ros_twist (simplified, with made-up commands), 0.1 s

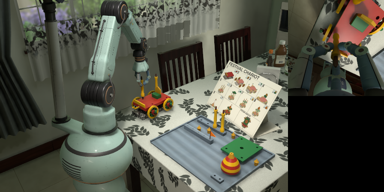R 446 107 184, 3 1 -100, -27 -96 -2, 11, tips 0 -14 146, 12 7 146, -11 6 146. Base. Camera -853 -871 961, 71 53 -47, 57 -82 -6

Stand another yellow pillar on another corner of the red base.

twist: {linear: {x: -0.004, y: -0.007, z: -0.039}, angular: {x: 0.00, y: 0.00, z: 0.00}}
gripper: {position: 0.000}
thumb: {thumb_x: 0.000, thumb_y: 0.000, thumb_z: 0.000}
index: {index_x: 0.000, index_y: 0.000, index_z: 0.000}
middle: {middle_x: 0.000, middle_y: 0.000, middle_z: 0.000}
cmd_vel: {linear: {x: 0.000, y: 0.000}, angular: {z: 0.00}}
